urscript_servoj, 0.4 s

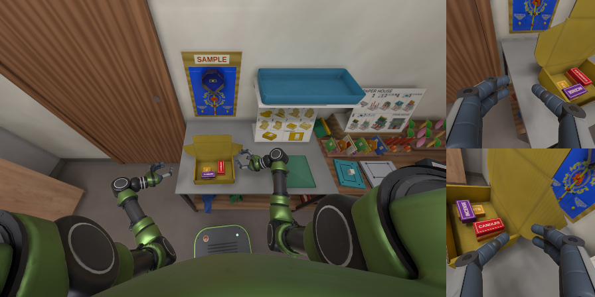R joints 15 -3 97 50 -103 -7, 526 -152 947, 66 58 -48, 75 -50 43, 36, tips 0 -27 145, 12 25 146, -12 26 146. L joints 36 -5 96 67 -105 15, 502 277 953, 78 -38 -50, -43 -90 0, 36, tips 0 27 145, 12 -26 146, -12 -26 147. Torso joints 733. Base. Head -6 57. Camera 102 -7 1725, 54 -5 -84, -10 -99 0
servoj([0.2680, -0.0490, 1.6881, 0.8713, -1.7989, -0.1301]) # right
rq_move(182) # right
set_thumb([0.000, -0.027, 0.145]) # right
set_index([0.012, 0.025, 0.146]) # right
set_middle([-0.012, 0.026, 0.146]) # right
servoj([0.6357, -0.0959, 1.6789, 1.1698, -1.8384, 0.2579]) # left
rq_move(182) # left
set_thumb([0.000, 0.027, 0.145]) # left
set_index([0.012, -0.026, 0.146]) # left
set_middle([-0.012, -0.026, 0.147]) # left
set_torso([0.733])
set_base([0.000, 0.000, 0.0000])
set_head([-0.1004, 1.0001])

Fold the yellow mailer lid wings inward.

servoj([0.3460, -0.0812, 1.6649, 1.0586, -1.7644, 0.0840]) # right
set_middle([-0.012, 0.026, 0.147]) # right
servoj([0.5103, -0.0076, 1.5624, 1.1742, -1.8664, 0.2010]) # left
set_middle([-0.012, -0.027, 0.147]) # left
set_head([-0.0978, 0.9999])
